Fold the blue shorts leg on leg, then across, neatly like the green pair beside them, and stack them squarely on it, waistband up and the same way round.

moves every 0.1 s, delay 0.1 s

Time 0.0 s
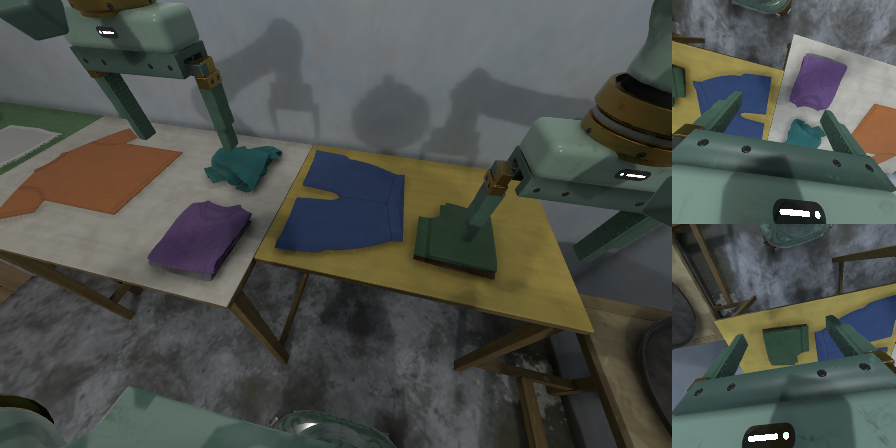C551 R551555288500600500402500522110e616509256 L451542320500600500402500522110e388502287

hold
L500499499 B501500500
B504500500
L500500500 B508500500
R500500500 B512500500
B516500500
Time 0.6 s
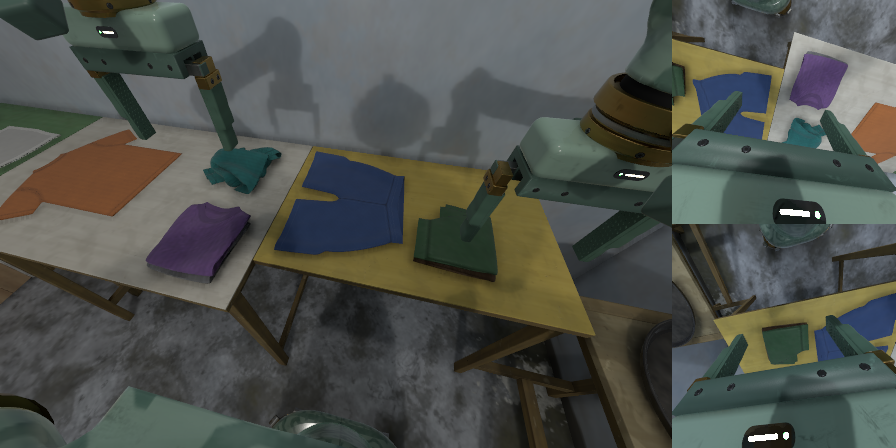C551 R551555288500600500402500522110e616509256 L451542320500600500402500522110e388502287

B520500500
B522500500
B523500500
B524500500
R500499499 B525500500
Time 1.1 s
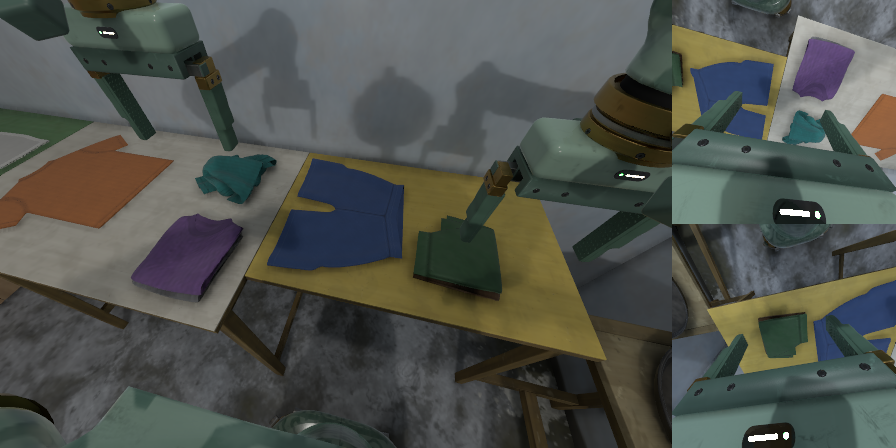C551 R551555288500600500402500522110e616509255 L451543320500600500402500522110e387502286

B525500500
B524500500
B521500500
B519500500
B516500500
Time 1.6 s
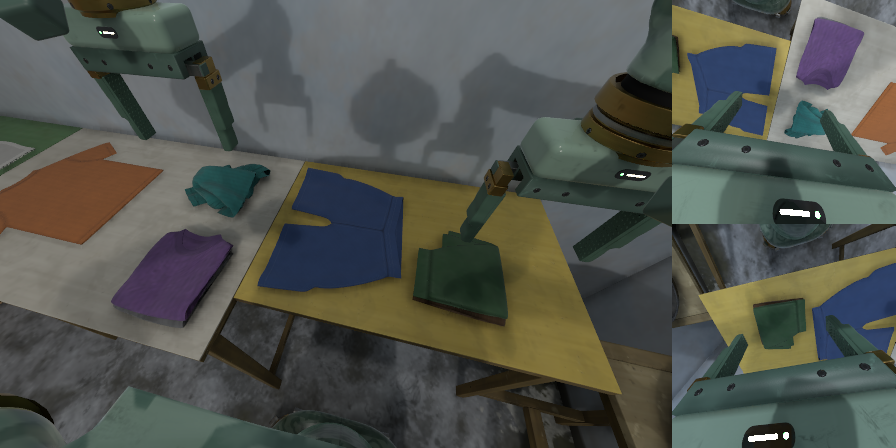C551 R551555288500600500402500522110e616509255 L451543320500600500402500522110e387502286

B512500500
B508500500
hold
hold
hold
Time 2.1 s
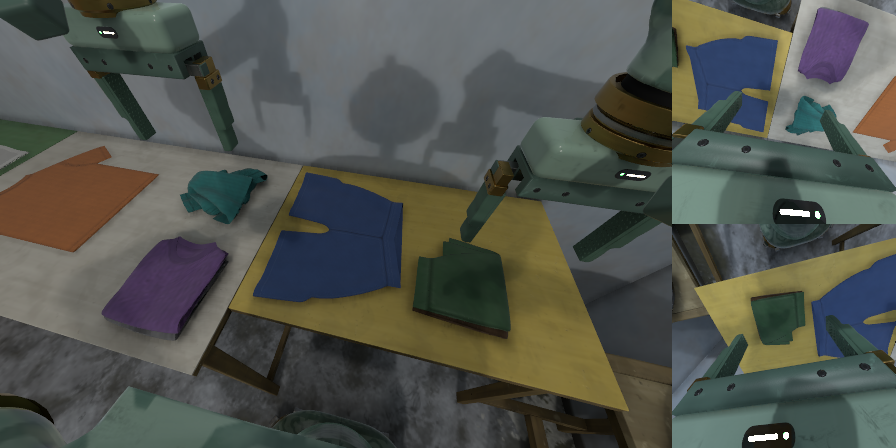C551 R551555288500600500402500522110e616509256 L451543320500600500402500522110e388502287

hold
hold
R498504501500504500497 L501505498500504500497
R496508503500507500493 L502510496500507500493
R495512504500509500500 L503514496500510500500
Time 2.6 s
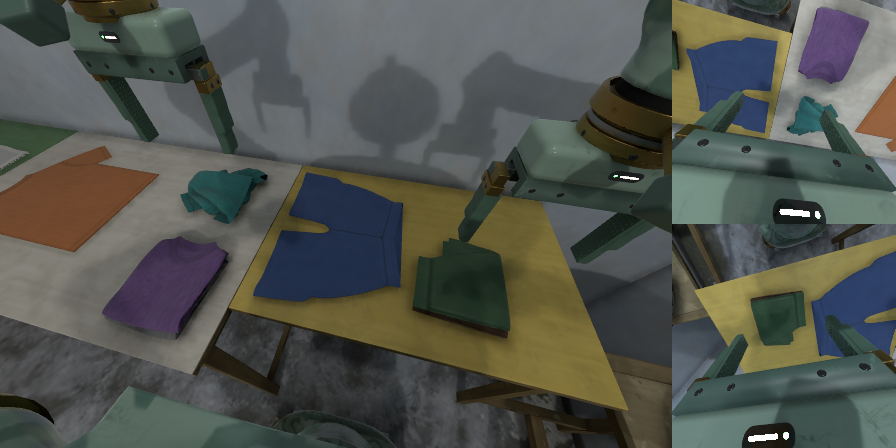C551 R550556289500600500403500525103e616509257 L452544319500600500403500525103e387503288

R495513505500511500496 L503516496500511500496
R494514506500513500500 L504518495500512500500
R493516506500514500494 L504520494500513500494
R493517507500514500500 L504521494500514500500
R493518507500515500494 L504523494500515500494
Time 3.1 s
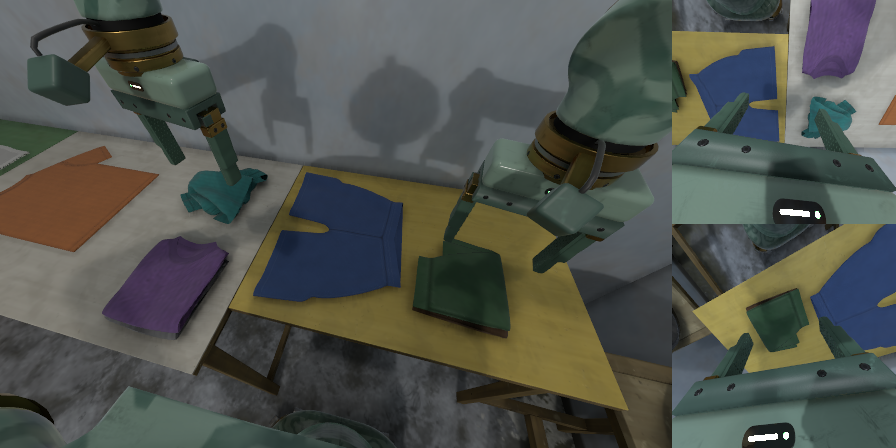C551 R547564292500600500411500546093e614513262 L454554317500600500411500546093e387508290

R492519507501516500500 L505524494500517500500
R491520508501517500494 L505525493500517499494
R491521509500518500500 L505526493500517499500
R491522508500518500494 L505526493500518500494
R491522508500518500500 L506527492500519500500
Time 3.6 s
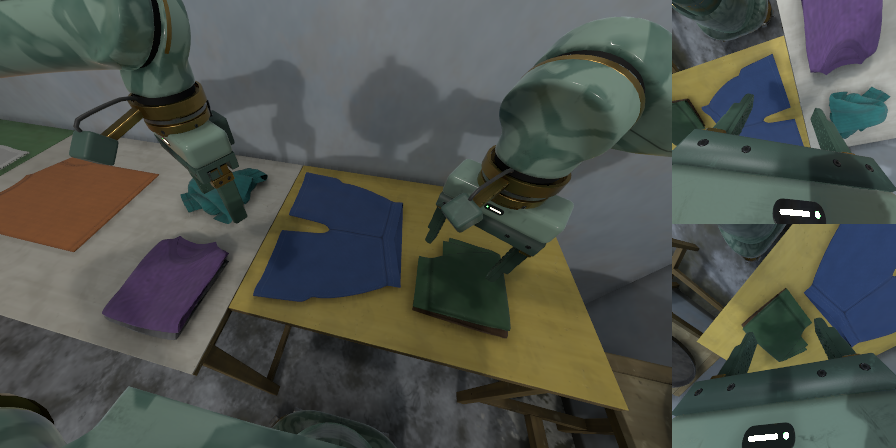C551 R543575296500600500430501571075e610520268 L456567314500600500429500571075e386516293

R491522509501519500494 L506528492500519500494
R490523509501519500500 L505528492500519500500
R490523509500519500493 L505528493500519500493
R491522509500519501500 L506527493500519499500
R491522509501518501494 L506527492500518499495
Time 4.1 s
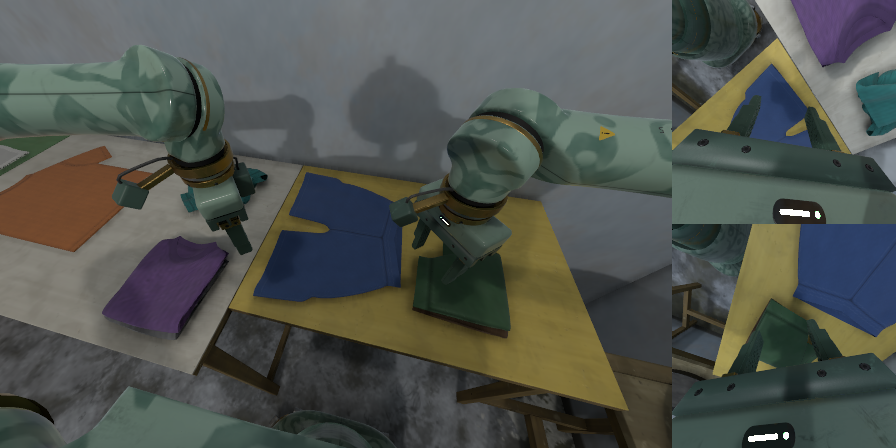C551 R538587301501600499458501591062e606529274 L459582310500600500458500591062e388525297

R491521508501518500500 L506526492501518500500
R491520508500517500495 L505525493501517500494
R492520508500516500500 L505524494500516500500
R492519508500516500496 L505523494500516500496
R492517506500515500500 L504522494500515500500
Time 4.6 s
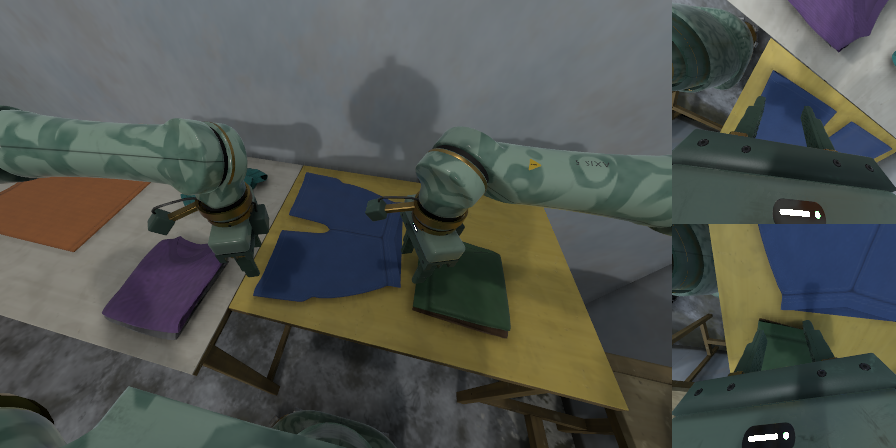C551 R533598305500600500486500599051e601537278 L462595307500600500486500599051e390534300

R493516506501514500496 L504520494500514500496
R494515506501512500500 L504518494500512500500
R494514506500511500497 L504516495500511500497
R495512505500510500500 L503515496500510499500
R495510504501509500500 L502512497500509499500
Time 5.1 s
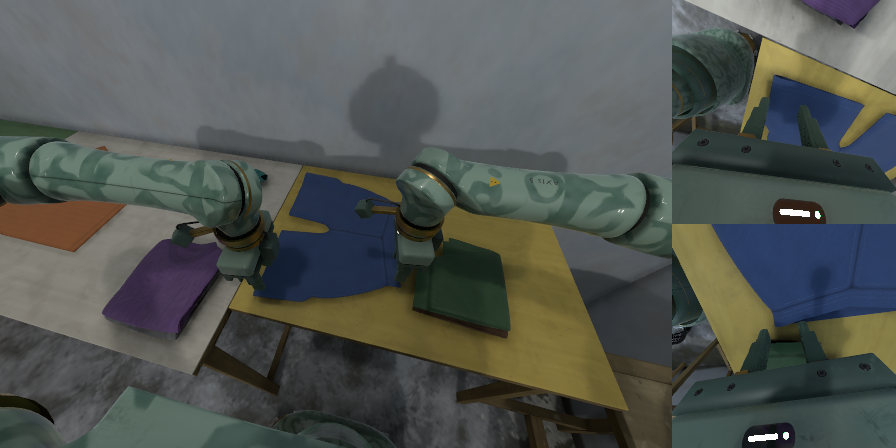C551 R529607309500600499513501599040e597544280 L464607304500600500513500599040e392541302

L501507497500505500500
R499501500500502500500
hold
hold
hold
hold
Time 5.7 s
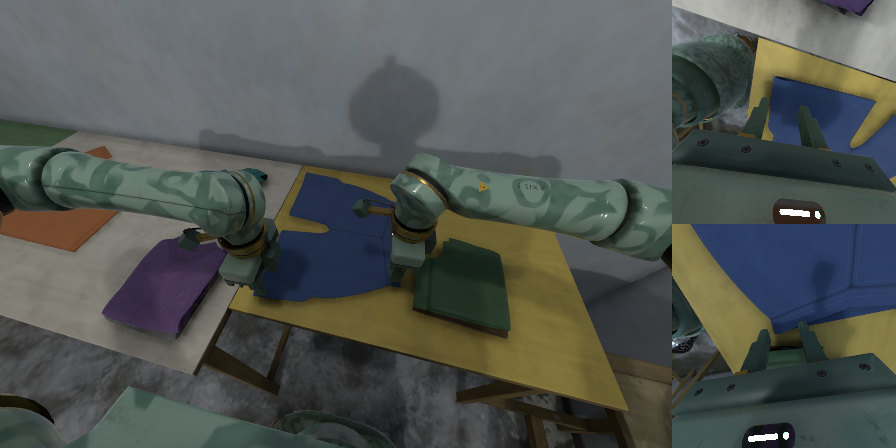C551 R528609310500600500519500598040e595547281 L465609303500600500519500598040e393544302

hold
R501499499
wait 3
R500504500 L500504501
R500509500 L500509501
R500513500 L501513501
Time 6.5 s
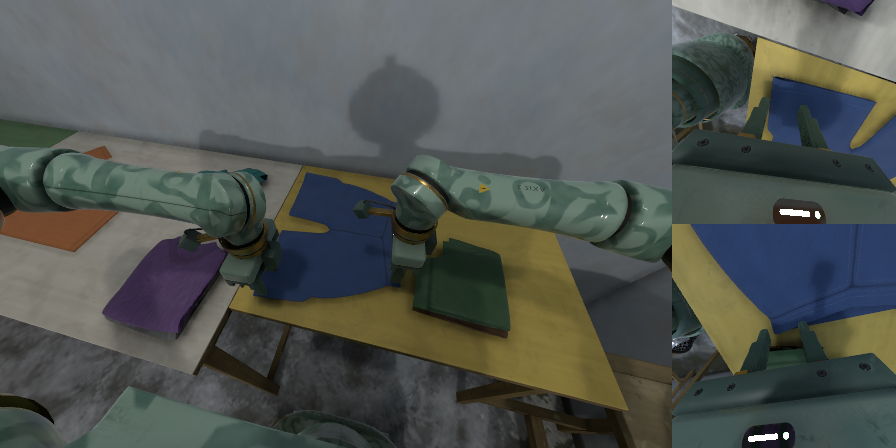C551 R529610310500600500519500598040e595547281 L465611303500600500519500598040e393544302

R500514501e500513498 L501514502
R500514500e500512498 L500514502
R501511500 L500511501
R500506500 L500506500
hold
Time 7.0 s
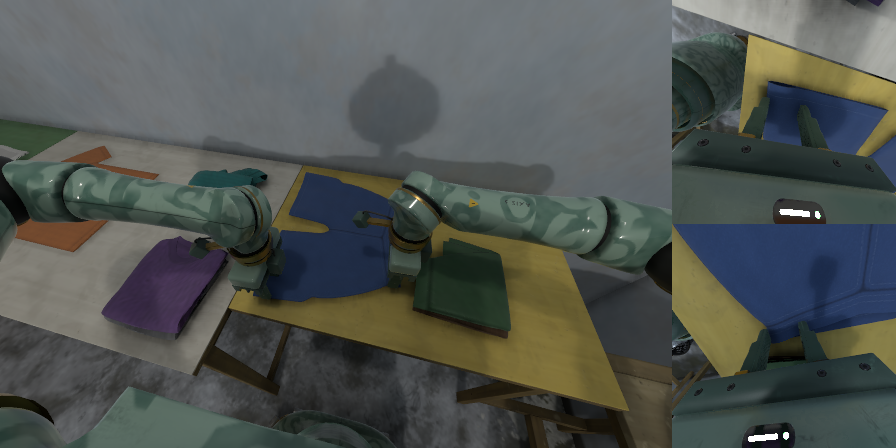C551 R529617310500600500519500598040e595552280 L465617304500600500519500598040e394548302

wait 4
R500501499 L500501500
R500502499 L500502500
R500502499 L500502499
R500502500 L500502499
R500503500 L500502499
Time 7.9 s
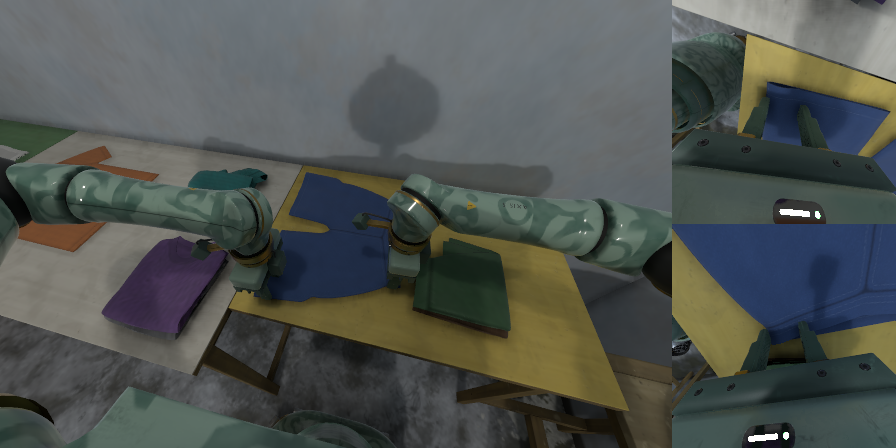C551 R529618310500600500519500598040e595552280 L465618304500600500519500598040e394549302

R500503500 L500502500
R500502499 L500502500
R500502499 L500502500
R500503500 L500502500
L500502500
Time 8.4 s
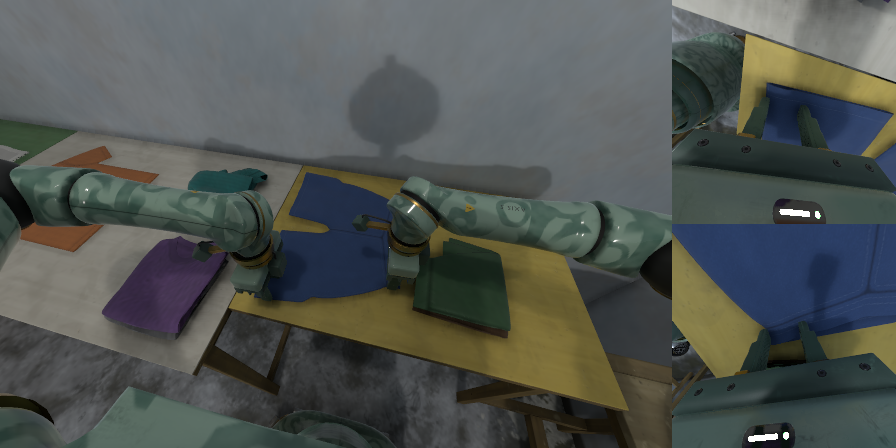C551 R529619310500600500519500598040e594553280 L465620304500600500519500598040e394550302

hold
hold
R500502499500500501495 L500502500500500500495
hold
R500502499499500500500
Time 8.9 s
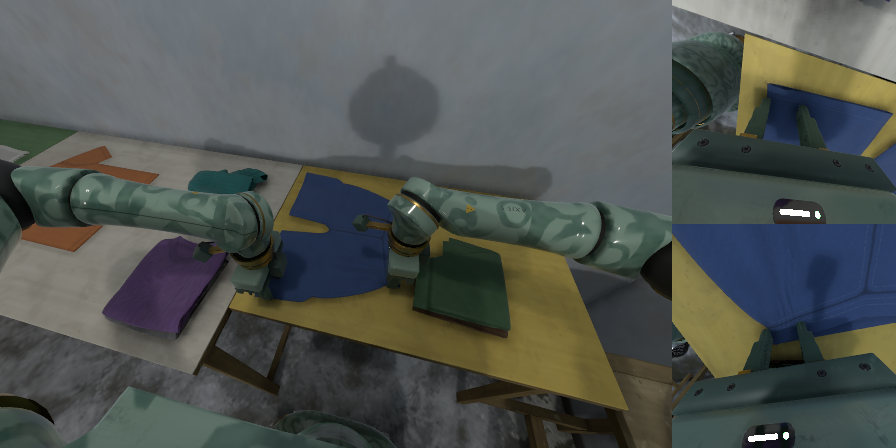C551 R529619310500600501519499598035e595553280 L465620304500600500519500598035e394550302

hold
R500503499499500500495 L500502499499500500495
hold
hold
hold
R501502499499500500494 L500502499500500500494
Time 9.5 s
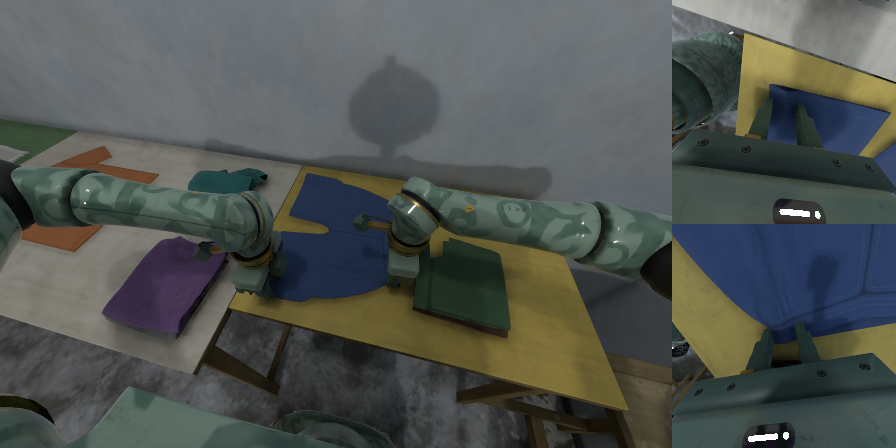C551 R529619311500600500519500598031e595553280 L465620304500600500519500598031e394550302

hold
hold
R500503499
R500503499500500500495 L499502498499500500494
hold
R501503499499500500497
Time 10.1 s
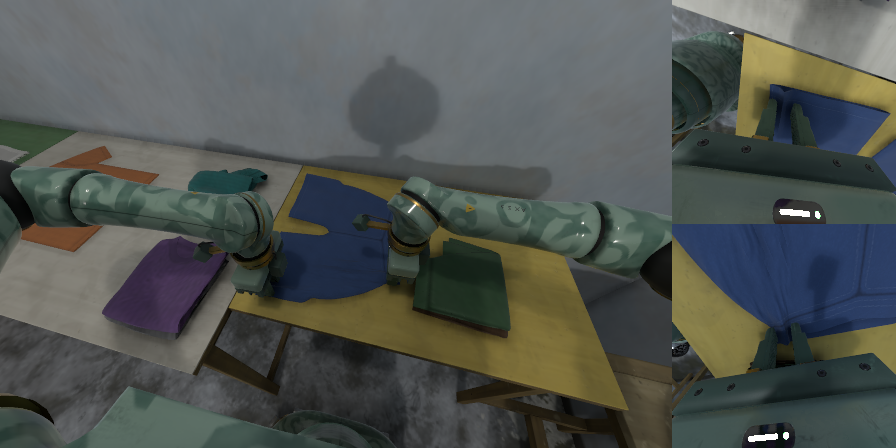C551 R529619311500600500519500598021e595553280 L465620304500600501519499598021e394550302

hold
R501503499499500500496 L500502499500500500495
hold
hold
hold
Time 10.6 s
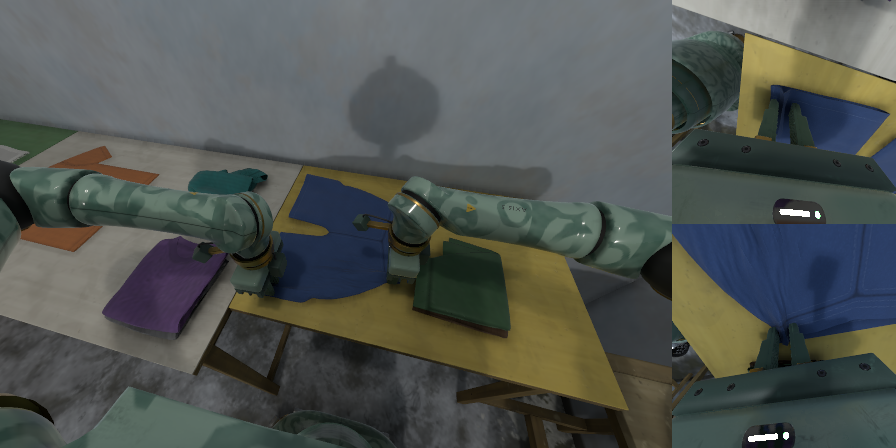C551 R529619311500600500519500598016e595553280 L465620304501600501519499598017e394550302

R500502499500500499494 L499503500499500501494
hold
R501503499 L499502500
L500502500500500500500
R501503499499500500497 L500502500500500500496
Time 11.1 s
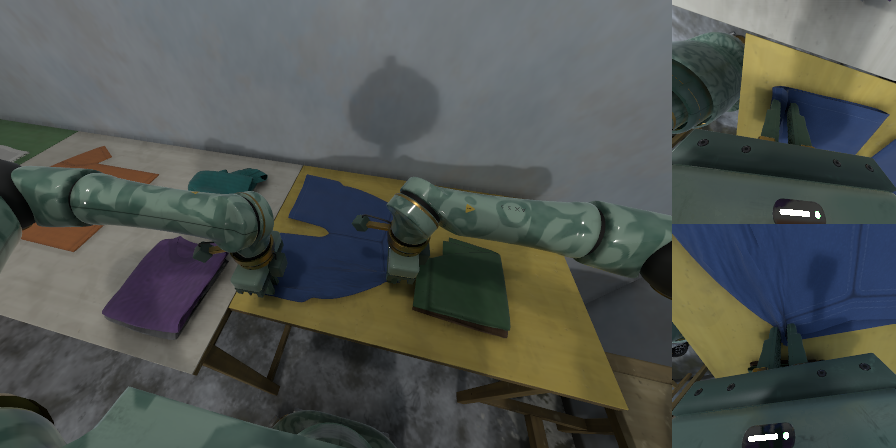C551 R529619311500600501519499598011e594553280 L465620304500600500519500598012e394550302

R501503499499500500497
hold
hold
hold
hold
hold
hold
hold
hold
hold
hold
hold
L499503500
hold
L499502500
hold
hold
hold
hold
hold
hold
hold
hold
hold
hold
hold
hold
hold
hold
L499503500
hold
L499502500
hold
hold
hold
hold
hold
hold
hold
hold
L500503500
hold
L499502500
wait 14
R500501499 L499500500
R500500498 L499497500
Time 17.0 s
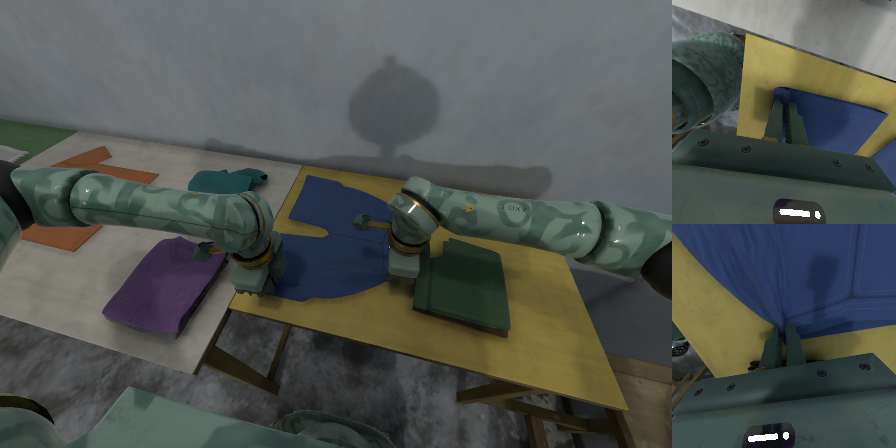C551 R529619311500600500519500598008e595553280 L465620304500600500519500598007e394550302

R500499497 L500494500500500500495
R500497497 L500491499
R500495496 L500490498
R500494496 L499489498
R499494496 L499487498
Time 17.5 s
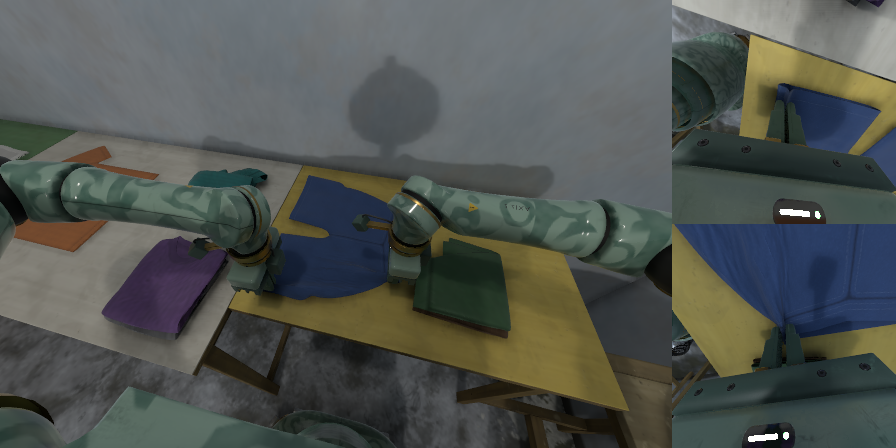C551 R529618309500600500519500598007e595552280 L465616303500600500519500598002e393548302

R499493495 L499486498
R499492494 L500485498
R499491494 L500483498
R499491493 L499482497
R499490491 L499482496
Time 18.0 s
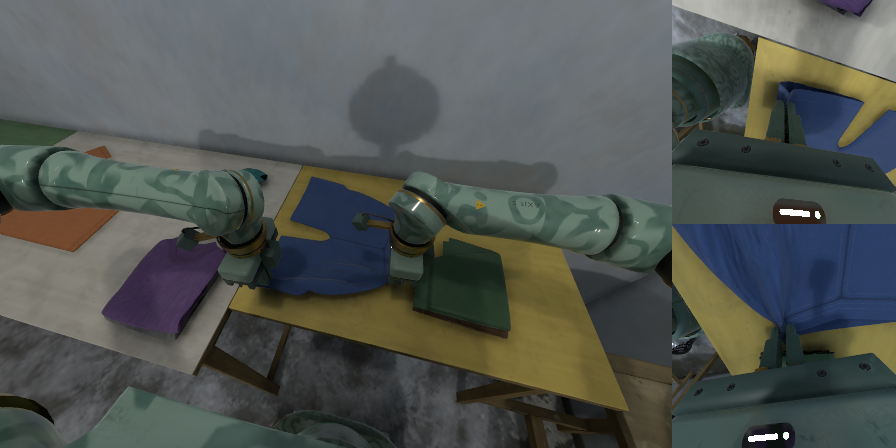C551 R528614307500600500519500598007e596550280 L465608303500600500519500598002e392544302

R498490491 L499481496
R498490491 L499481496
R498490491 L499481496
R498490491 L499482496
R499490491 L499482497
